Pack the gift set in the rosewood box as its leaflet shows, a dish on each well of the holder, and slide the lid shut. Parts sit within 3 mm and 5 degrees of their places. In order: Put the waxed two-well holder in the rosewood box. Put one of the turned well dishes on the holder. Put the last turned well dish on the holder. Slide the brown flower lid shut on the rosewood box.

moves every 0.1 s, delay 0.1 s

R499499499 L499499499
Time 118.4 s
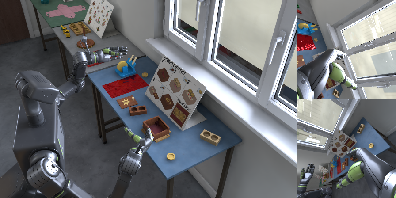C539 R491738486464496593583544534096t515488623i521606624m504606625r487607622l472604602e455797413 L468702595599491487485472405096t515512623i521394624m504394625r487393622l472396602e394764608

R499497499 L499496499
R499491499e500492500 L499490499e500492500
R500483499e499484500 L499483498e499484500
R500476499e500477500 L499476498e500477500
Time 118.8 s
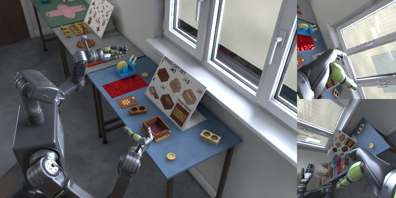C539 R491734486464497593583544534096t515488623i521606624m504606625r487607622l472604602e455793413 L468698595599491487485472405096t515512623i521394624m504394625r487393622l472396602e394760608

R499472498e503475500 L500472499e502473501
R499473498e503476500 L500472499e502474501
R499478499e500479500 L499477498e501478500
R499479499e499480500 L498479498e500480500
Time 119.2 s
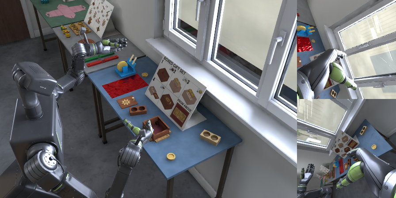C539 R492724486464497593583544534096t515488623i521606624m504606625r487607622l472604602e456783413 L468688595599492487485472405096t515512623i521394624m504394625r487393622l472396602e395750609

R499479499e499480500 L499479499e499481500
R499478499e500479500 L499477499e500479500
R499480499e499480500 L499479499e499481500
R499484498e496483500 L499484498e497485499
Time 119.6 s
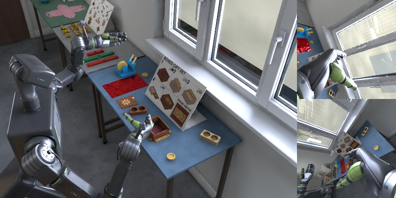C539 R492715486464497593583544534096t515488623i521606624m504606625r487607622l472604602e456774413 L468679595599492487485472405096t515512623i521394624m504394625r487393622l472396602e395741609

Re496491500 L498492498
R499498499
hold
hold
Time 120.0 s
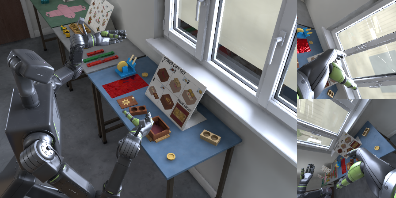C539 R491714486464497593583544534096t515488623i521606624m504606625r487607622l472604602e454772413 L468677595599491487485472405096t515512623i521394624m504394625r487393622l472396602e394739608

hold
hold
B506502500
B517505500
B530509500
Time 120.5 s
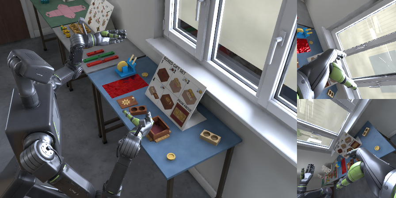C539 R492713486464496593583543534096t515488623i521606624m504606625r487607622l472604602e457772415 L468677595599491487485472405096t515512623i521394624m504394625r487393622l472396602e396739610

B541513500
L507502503 B550515500
B554516500
B553516501
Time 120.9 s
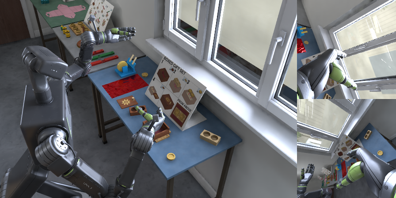C539 R510713496464497593583544534096t515488623i521606624m504606625r487607622l472604602e475772425 L486677606599492487485472405096t515512623i521394624m504394625r487393622l472396602e415739620

B549515501
B543513500
B533510500
B521507500
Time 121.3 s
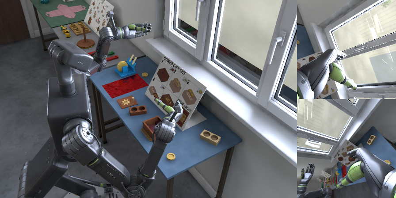C539 R528714507463497593583544534096t515488623i521606624m504606625r487607622l472604602e492772435 L505678617599492487485472405096t515512623i521394624m504394625r487393622l472396602e431739630

hold
hold
hold
hold
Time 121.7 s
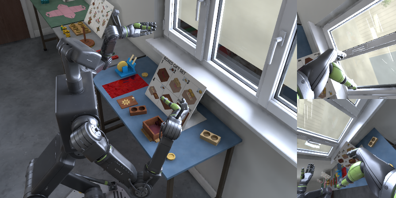C539 R530713508463497593583544534096t515488623i521606624m504606625r487607622l472604602e494772436 L507677618599491487485472405096t515512623i521394624m504394625r487393622l472396602e433739631

hold
R503500501
hold
hold
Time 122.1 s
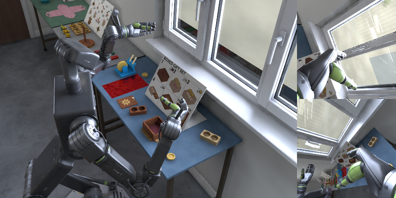C539 R531713509463497593583544534096t515488623i521606624m504606625r487607622l472604602e494772436 L508677618599492487485472405096t515512623i521394624m504394625r487393622l472396602e433739631

hold
hold
hold
Li499500500m500508500r500503501
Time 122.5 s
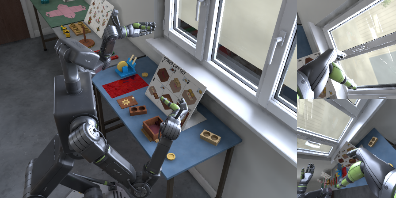C539 R531713508463497593583544534096t515488623i521606624m504606625r487607622l472604602e494772436 L507677618599491487485472405096t515512623i521394624m504394625r487393622l472396602e433739631

Li497500500m500530494r500525500l501510505
Li495500500m501553474r501555484l504540505
Li495500500m502552453r502560458l507562484
Lm502531456r502540446l506553457
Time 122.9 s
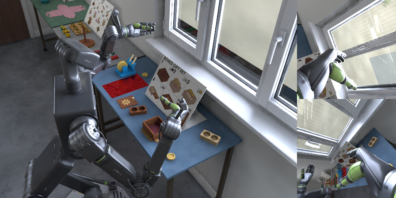C539 R531713509463497593583544534096t515488623i521606624m504606625r487607622l472604602e494772436 L508677618599491487485472405081t515512623i517395624m505437611r488434615l474421610e433739631

Ll503526455
Ll500503472
Lr501500495l500500493
Ll501500498
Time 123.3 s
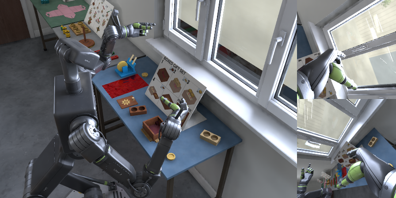C539 R531713509463497593583544534096t515488623i521606624m504606625r487607622l472604602e494772436 L507677618599491487485472405072t515512623i515395624m506456575r490460567l478461562e433739631

Ll501500498
L502503496503501501500t500490502i500516502
L509512491508504503500t500488502i500517502
L517522485514508505500t500488501i500515501
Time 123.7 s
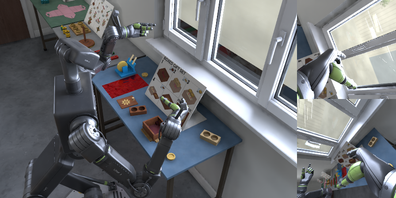C539 R531713508463497593583544534096t515488623i521606624m504606625r487607622l472604602e494772436 L509680617599494484483477404058t515505625i515407626m506456575r491460566l479461560e432741631

L523531480520511506500t500490500i500511500
L528537476524512507500t500491500i500511500e483518496
L530540474525513508500t500490500i500511500e485512497
L531540473525513509500t500490500i500511500e490507499
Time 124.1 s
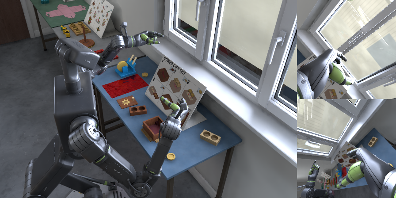C539 R531713509463497593583544534096t515488623i521606624m504606625r487607622l472604602e494772436 L521696607594512468467506406039t515493625i515421626m506456575r491460566l479461560e426748629

L531540473526514509500t500491500i500512500
L531540473526514509500t500491500i500506500
L531540473526513508500t500491500i500506500
L532539472525513508500t500490500i500504500
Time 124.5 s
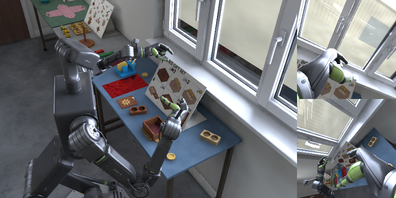C539 R531713509463497593583544534096t515488623i521606624m504606625r487607622l472604602e494772436 L534715595583538459447534422023t515482625i515431626m506456574r491460566l479461560e427749629

L532539472525513509500t500498499i500505499
L532539472526514509500t500489497i501513496m500500498r500499498l500500498
L532539471526514508500t500498499i500502499m500501500r499500500l500500499
L532539471525513508500t501490498i501507498m500500499r500500499l500500499
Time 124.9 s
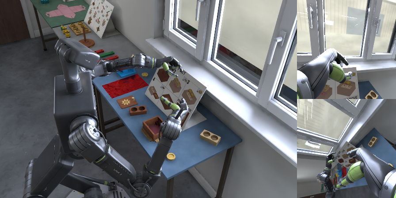C539 R531713509463497593583544534096t515488623i521606624m504606625r487607622l472604602e494772436 L547734583569563463428550452009t515472623i516441623m506456573r490460565l479461559e438749626

L532539471526513509500t501486497i502510497m500500497r500500497l500500498
L533540471526513509500t501484496i502513496m500500497r500500497l501500497
L533540470526513508500t499505502i498491503m500500502r500500502l500500501
L532540469526514508500m500500502r500500502l500500502e539492481
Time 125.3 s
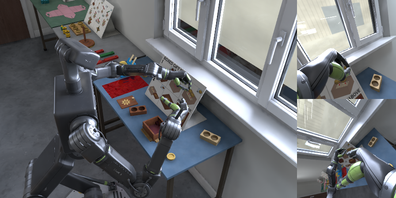C539 R531713508463497593583544534096t515488623i521606624m504606625r487607622l472604602e494772436 L561753571554582479416552488000t516462621i517447622m506457572r490460563l479461557e453749619

L532539470526514509500m500500502r500500502l500500502e541489477
L532540471526513509500m500500501r500500501l500500501e542490472
L532541470526513508500e542491466
L532542469526513508500e541491460
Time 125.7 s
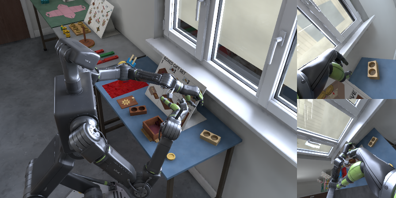C539 R531713508463496593583544534096t515488623i521606624m504606625r487607622l472604602e494772436 L574772559541591503411539524012t515472624i515435626m506456574r490460565l478461559e470745607

L531541470525513508500e540490454
L530542471525513508500
L528541474524512508500
L523536477522511507500
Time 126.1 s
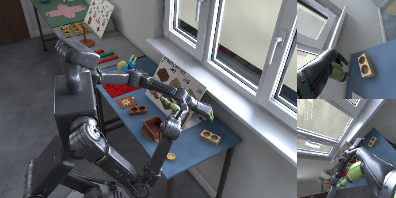C539 R531713508463496593583544534096t515488623i521606624m504606625r487607622l472604602e494772436 L586791548533590529415514551012t515473624i515435626m506456574r490460566l478461560e485742585

L516528484517508505500
L509518491511505502500
L503508497505502501500
hold
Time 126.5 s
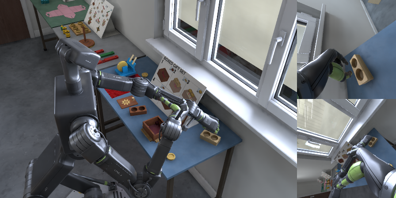C539 R531713508463496593583544534096t515488623i521606624m504606625r487607622l472604602e494772436 L591800543531585542420500560012t515473624i515435626m506456574r490460566l478461560e490741568

hold
hold
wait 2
L497497501
hold
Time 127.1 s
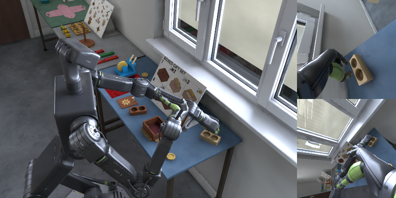C539 R531713508463496593583544534096t515488623i521606624m504606625r487607622l472604602e494772436 L591800543531585542420500560012t515473624i515435626m506456574r490460566l478461560e490741569

hold
hold
L497506501
L496514501500501499500
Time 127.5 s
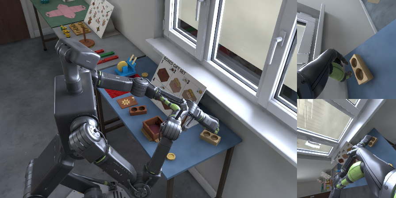C539 R531713508463496593583544534096t515488623i521606624m504606625r487607622l472604602e494772436 L591800543531585542420500560012t515473624i515435626m506456574r490460566l478461560e490741569

L497518502
L498517502
L498515501500500500500
L498512500
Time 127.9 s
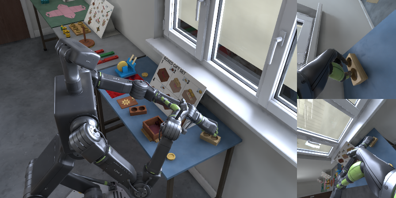C539 R531713508463496593583544534096t515488623i521606624m504606625r487607622l472604602e494772436 L590808544532585542420500560012t515473624i515435626m506456574r490460566l478461560e489745566

L498507500
hold
hold
hold
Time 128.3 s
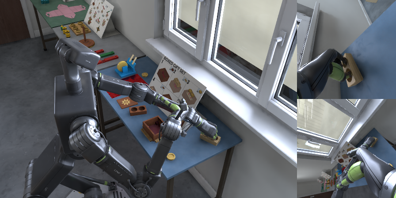C539 R531713508463496593583544534096t515488623i521606624m504606625r487607622l472604602e494772436 L590811544532585542420500561012t515473624i515435626m506456574r490460566l478461560e489746564

Lt500495500i501506500
hold
L498498500t500495500i501507500
Lt500496500i501507500
Lt500496500i501506500
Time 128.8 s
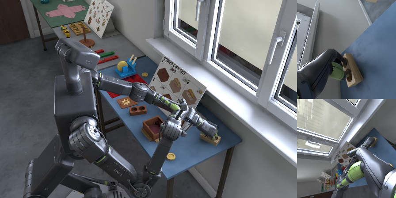C539 R531713508463496593583544534096t515488623i521606624m504606625r487607622l472604602e494772436 L590810544532585542420500561003t515467624i516442626m506456574r490460566l478461560e489746564

L498498501t500496500i501507499
Lt500496500
Lt500499499i500503499
Lt501494498i501507498m500500499r500500499l501500499
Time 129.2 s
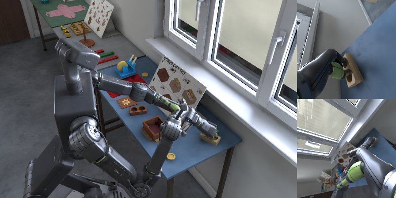C539 R531713508463496593583544534096t515488623i521606624m504606625r487607622l472604602e494772436 L590810544532585542420500560000t515465625i517446626m506456574r490460566l478461560e489746564

Lt501489496i502512496m500500497r500500497l501500497
Lt501486496i502513495
Lm500500497r500500497
L497491500i502513495m500500497r500500497l501499497
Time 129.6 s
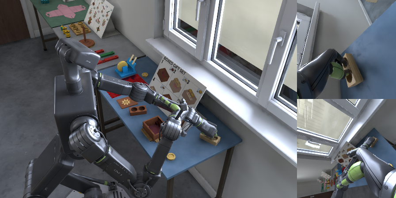C539 R531713508463496593583544534096t515488623i521606624m504606625r487607622l472604602e494772436 L590810544532585542420500561000t515464624i516448626m506456571r490460563l479461557e489746564

L495479501500501500500m500500497
L488469503500503500500m500500497r500500497
L477466506500505500500m500500497r500500497l500500498e493489548
L468466507500506500500
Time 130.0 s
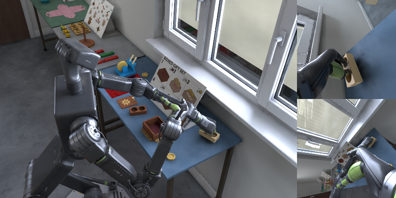C539 R531713508463496593583544534096t515488623i521606624m504606625r487607622l472604602e494772436 L586800545534585541423500564000t515464624i517447626m507456568r491460559l479460554e487743579

L460469508500506501500m500500497r499499498l500500498
L455471509500506501500
L451475510500506501500m500500497l500499499
L449479510500507501500m500499498r500499499l500499499
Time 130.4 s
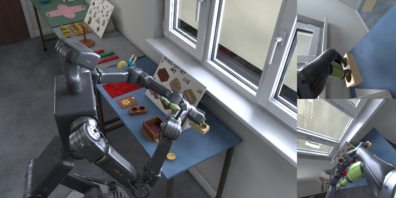C539 R531713508463496593583544534096t515488623i521606624m504606625r487607622l472604602e494772436 L568788549538585538429500570000t515464624i517448626m507456565r490460558l479460552e478739600

L447483510500507501500e471491539
L446487511500507501500e469491536
L446492511500507501500r500499499l500499499e467493533
L446496511500507501500
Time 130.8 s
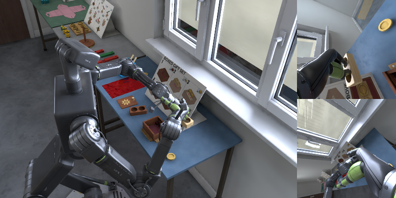C539 R531713508463496593583544534096t515488623i521606624m504606625r487607622l472604602e494772436 L546782553541585534437500577000t515464624i517448626m507455563r490459557l478459551e465736616

L446501510500506501500
L447505510500506501500
L448512510500507501500
L453517509500507501500
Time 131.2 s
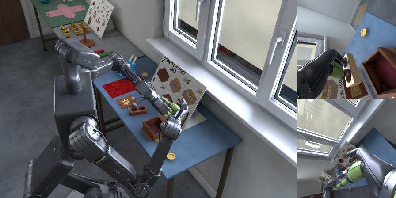C539 R531713508463496593583544534096t515488623i521606624m504606625r487607622l472604602e494772436 L523784558544585529444500583000t515464624i517448626m507455563r490458556l478458551e448736627

L466518506500505501500
L481515503500503500500
L491510501
L495505500500501501500
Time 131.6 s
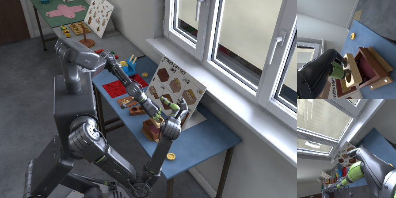C539 R531713508463497593583544534096t515488623i521606624m504606625r487607622l472604602e494772436 L514791560545585527449500586000t515464624i517448626m507455563r490458556l478458551e439737630

L498501499
hold
hold
Lt502487495m500500499r499499500
hold
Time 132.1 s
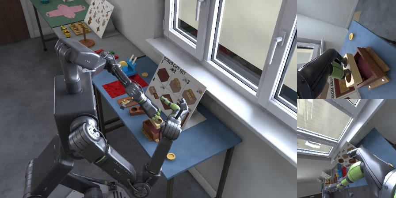C539 R531713508463496593583544534096t515488623i521606624m504606625r487607622l472604602e494772436 L513791560545585527449500586000t515464624i517448626m507455563r490458556l478458551e439737630

L500499499
hold
hold
L499500499
L498501499497498497500
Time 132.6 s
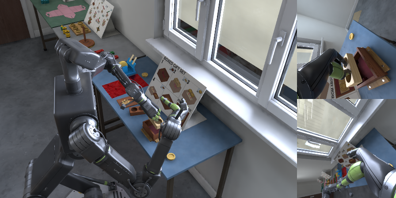C539 R531713508463496593583544534096t515488623i521606624m504606625r487607622l472604602e494772436 L513792560545585527449500586000t515464624i517448626m507455562r489457556l478458551e439737630

L497503498493496495500
L497511499494496496500
L499518500
L500523500
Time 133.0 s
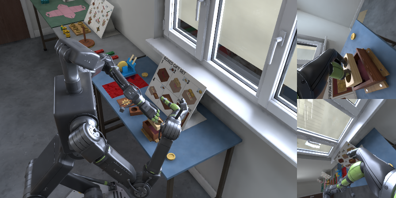C539 R531713508463497593583544534096t515488623i521606624m504606625r487607622l472604602e494772436 L513796560548585523446508584000t515464624i517448626m507455562r489457556l478458551e435742630

L500524499e501510496
L499523499e501509496
L499520499
L499516500
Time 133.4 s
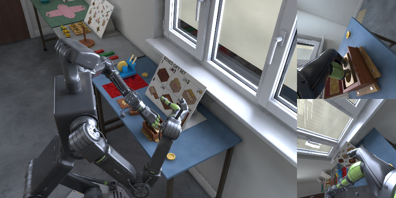C539 R531713508463497593583544534096t515488623i521606624m504606625r487607622l472604602e494772436 L513806559548585522446509584000t515464624i517448626m507455562r489457556l478458551e435746628

L500511501
hold
Lt504488496i502512495
L501507502
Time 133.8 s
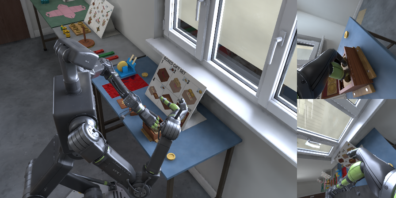C539 R531713508463497593583544534096t515488623i521606624m504606625r487607622l472604602e494772436 L513808559549584523446509584000t514463623i516447626m507455562r489457556l478458551e434747628

hold
L501506502500500502500
L502504502497500506500
L504501503494500510500
